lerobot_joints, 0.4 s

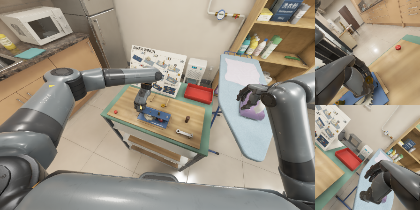R joints -1 42 14 138 36 -99 30, 461 -366 233, 0 1 -100, 99 -17 0, 38, tips 17 19 124, 26 74 125, 6 74 125, -13 40 67. L joints 75 39 -83 82 108 -104 -142, 513 140 77, 1 0 -100, 94 -34 0, 23, tips 16 -26 124, 25 -65 124, 6 -66 124, -14 -43 56. Torso joints 727. Camera 125 6 614, 61 5 -79, 8 -100 0
{"right_j1.pos": -1.0, "right_j2.pos": 41.5, "right_j3.pos": 13.7, "right_j4.pos": 138.4, "right_j5.pos": 36.4, "right_j6.pos": -99.4, "right_j7.pos": 29.6, "right_grip.pos": 40, "right_thumb_x.pos": 17.2, "right_thumb_y.pos": 19.4, "right_thumb_z.pos": 123.7, "right_index_x.pos": 26.0, "right_index_y.pos": 74.1, "right_index_z.pos": 125.1, "right_middle_x.pos": 5.6, "right_middle_y.pos": 73.9, "right_middle_z.pos": 124.8, "right_ring_x.pos": -13.1, "right_ring_y.pos": 40.3, "right_ring_z.pos": 66.8, "left_j1.pos": 75.4, "left_j2.pos": 39.3, "left_j3.pos": -82.9, "left_j4.pos": 82.3, "left_j5.pos": 107.5, "left_j6.pos": -104.3, "left_j7.pos": -141.8, "left_grip.pos": 24, "left_thumb_x.pos": 16.2, "left_thumb_y.pos": -25.6, "left_thumb_z.pos": 123.5, "left_index_x.pos": 25.2, "left_index_y.pos": -65.1, "left_index_z.pos": 124.5, "left_middle_x.pos": 5.6, "left_middle_y.pos": -65.7, "left_middle_z.pos": 124.4, "left_ring_x.pos": -13.6, "left_ring_y.pos": -43.2, "left_ring_z.pos": 56.4, "t1.pos": 726.9}

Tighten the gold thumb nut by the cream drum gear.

{"right_j1.pos": -1.3, "right_j2.pos": 41.4, "right_j3.pos": 13.6, "right_j4.pos": 138.5, "right_j5.pos": 36.1, "right_j6.pos": -99.2, "right_j7.pos": 29.7, "right_grip.pos": 40, "right_thumb_x.pos": 17.2, "right_thumb_y.pos": 19.3, "right_thumb_z.pos": 123.7, "right_index_x.pos": 25.8, "right_index_y.pos": 74.2, "right_index_z.pos": 125.1, "right_middle_x.pos": 5.6, "right_middle_y.pos": 73.9, "right_middle_z.pos": 124.7, "right_ring_x.pos": -13.2, "right_ring_y.pos": 40.6, "right_ring_z.pos": 66.8, "left_j1.pos": 72.3, "left_j2.pos": 45.4, "left_j3.pos": -78.2, "left_j4.pos": 81.7, "left_j5.pos": 117.5, "left_j6.pos": -94.6, "left_j7.pos": -118.4, "left_grip.pos": 29, "left_thumb_x.pos": 16.2, "left_thumb_y.pos": -23.8, "left_thumb_z.pos": 123.5, "left_index_x.pos": 25.3, "left_index_y.pos": -69.0, "left_index_z.pos": 124.4, "left_middle_x.pos": 5.6, "left_middle_y.pos": -68.1, "left_middle_z.pos": 124.3, "left_ring_x.pos": -13.6, "left_ring_y.pos": -41.2, "left_ring_z.pos": 60.4, "t1.pos": 728.5}
